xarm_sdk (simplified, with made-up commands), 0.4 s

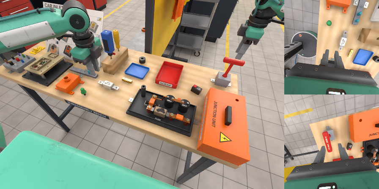R 760 -206 197, 0 -1 -100, -99 11 0, 42. L 483 354 170, 0 0 -100, 100 -6 0, 18. Base. Camera 129 26 546, 60 21 -77, 32 -95 0
right.set_servo_cartesian([760.3, -206.2, 196.8, 179.8, -0.5, -96.3])
right.set_gripper_position(321)
left.set_servo_cartesian([482.8, 353.7, 169.5, 180.0, 0.0, 86.3])
left.set_gripper_position(143)
base.move(0.0, 0.0, 0.0)

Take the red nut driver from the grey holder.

right.set_servo_cartesian([773.0, -209.8, 159.9, 179.6, -0.6, -94.7])
left.set_servo_cartesian([482.8, 353.8, 169.4, 180.0, 0.0, 86.3])
base.move(0.0, 0.1, 0.0)
